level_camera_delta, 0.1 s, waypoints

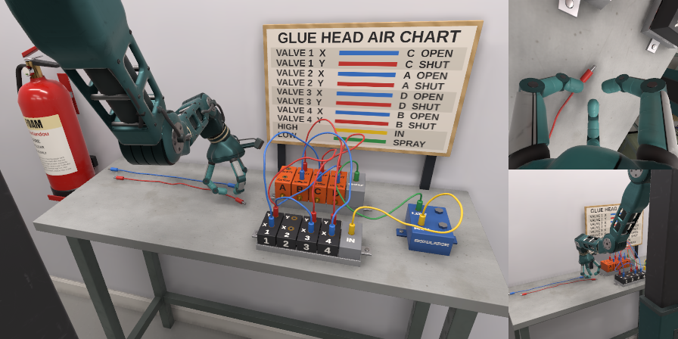R -82 502 779, 13 94 -31, -48 -21 -85, 31, tips 0 -25 136, 20 11 137, -20 11 136. Base. Camera 534, -3 48 87, 100 5 0

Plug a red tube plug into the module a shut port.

R502500509492481487496t500502500i498499500m502499500 B500500500
